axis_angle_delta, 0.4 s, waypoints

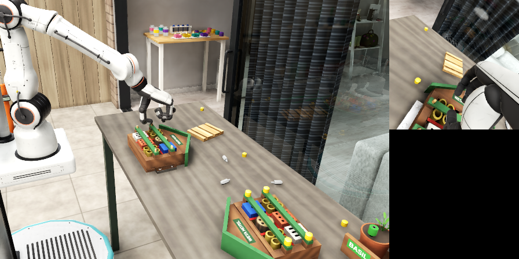R 517 -143 103, -1 -1 -100, 100 -1 -1, 21, tips 24 37 154, 24 96 156, 9 62 105, -14 57 94, -30 55 85. Base. Camera 47 -1358 720, 42 79 -44, 89 -45 4

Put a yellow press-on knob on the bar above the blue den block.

position: 11.6 8.6 -1.6; rotation: 0.07 -0.12 0.99 3.1; gripper: 2.1; thumb: 0.0 0.0 0.0; index: 0.0 0.0 0.0; middle: 0.0 0.0 0.0; ring: 0.0 0.1 -0.1; little: 0.0 0.0 0.0
base: 0.0 0.0 0.0
